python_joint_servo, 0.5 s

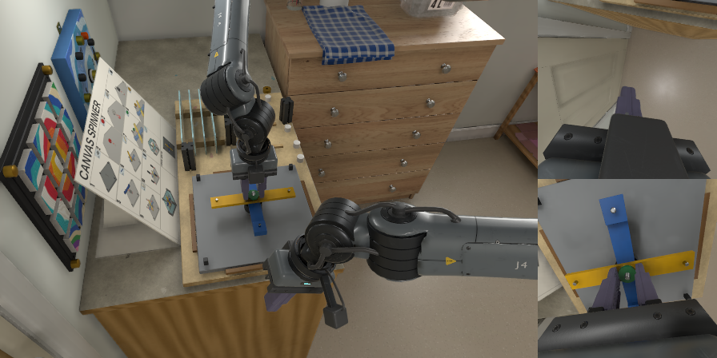R joints 44 16 -101 85 -59 -41 62, 276 -41 908, 0 -1 -100, -100 1 0, 26. L joints -31 32 -19 115 -4 -56 -50, 291 250 965, 37 0 -93, -93 0 -37, 0. Torso joints 787. Base. Camera 373 506 1572, -16 -65 -74, -98 19 4
right.servo_j([0.773, 0.283, -1.763, 1.484, -1.037, -0.716, 1.088])
right.gripper.move(0.026)
left.servo_j([-0.535, 0.553, -0.333, 2.013, -0.074, -0.986, -0.874])
left.gripper.move(0.000)
torso.move(0.787)
base.move(0.000, 0.000, 0.000)

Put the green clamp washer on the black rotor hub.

right.servo_j([0.770, 0.282, -1.765, 1.477, -1.028, -0.716, 1.080])
right.gripper.move(0.040)
